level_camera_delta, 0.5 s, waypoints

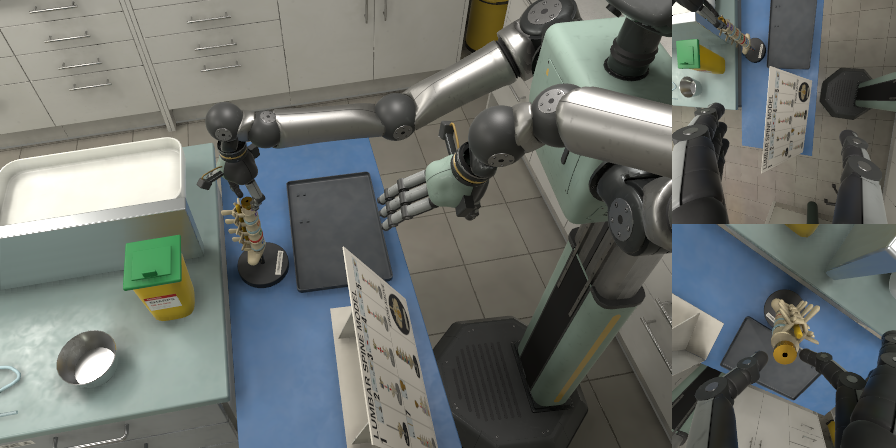R -246 988 843, 1 100 1, -72 0 70, 36, tips 0 -28 145, 23 102 129, 0 26 146, -23 101 131. L 121 733 585, -28 93 23, 96 25 13, 126, tips 0 76 145, 23 -74 147, 0 -74 147, -23 -74 147. Base. Camera 1274, -3 79 61, 100 4 0

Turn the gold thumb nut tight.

R500500499498373499501t500500500i500500500m500500500r500502498 L500500500500500500500 B500500500
